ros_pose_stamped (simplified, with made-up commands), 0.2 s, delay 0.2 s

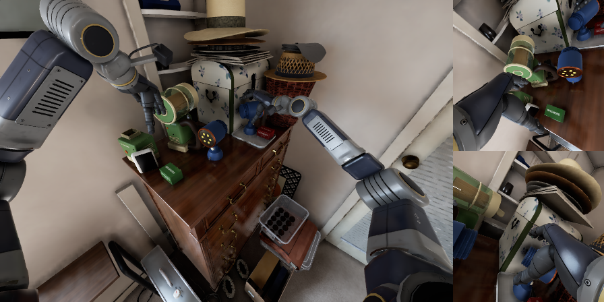R 740 -179 180, 52 43 -73, 67 32 67, 96, tips 15 -12 123, 21 104 125, 4 107 125, -12 107 122, -28 104 102. L 544 135 250, 1 0 -100, -100 -1 -1, 96, tips 15 12 123, 21 -106 124, 4 -106 125, -13 -107 122, -28 -104 102. Camera 122 -38 450, 78 -6 -62, -9 -100 -2
right_pose: {position: {x: 0.7397, y: -0.1791, z: 0.1796}, orientation: {x: 0.473, y: 0.802, z: 0.342, w: 0.125}}
right_gripper: {position: 0.0960}
right_thumb: {thumb_x: 0.0148, thumb_y: -0.0117, thumb_z: 0.1227}
right_index: {index_x: 0.0211, index_y: 0.1044, index_z: 0.1247}
right_middle: {middle_x: 0.0043, middle_y: 0.1066, middle_z: 0.1251}
right_ring: {ring_x: -0.0122, ring_y: 0.1072, ring_z: 0.1219}
right_little: {little_x: -0.0279, little_y: 0.1044, little_z: 0.1021}
left_pose: {position: {x: 0.5435, y: 0.1346, z: 0.2499}, orientation: {x: -0.709, y: 0.705, z: -0.005, w: 0.005}}
left_gripper: {position: 0.0960}
left_thumb: {thumb_x: 0.0151, thumb_y: 0.0120, thumb_z: 0.1231}
left_index: {index_x: 0.0211, index_y: -0.1057, index_z: 0.1242}
left_middle: {middle_x: 0.0040, middle_y: -0.1062, middle_z: 0.1253}
left_ring: {ring_x: -0.0125, ring_y: -0.1069, ring_z: 0.1215}
left_little: {little_x: -0.0281, little_y: -0.1044, little_z: 0.1022}

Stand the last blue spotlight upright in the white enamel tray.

right_pose: {position: {x: 0.6953, y: -0.1448, z: 0.1774}, orientation: {x: 0.363, y: 0.836, z: 0.406, w: 0.064}}
right_index: {index_x: 0.0211, index_y: 0.1061, index_z: 0.1244}
right_middle: {middle_x: 0.0043, middle_y: 0.1068, middle_z: 0.1251}
right_ring: {ring_x: -0.0121, ring_y: 0.1071, ring_z: 0.1219}
right_little: {little_x: -0.0278, little_y: 0.1045, little_z: 0.1022}
left_pose: {position: {x: 0.5426, y: 0.1346, z: 0.2504}, orientation: {x: -0.709, y: 0.705, z: -0.006, w: 0.005}}
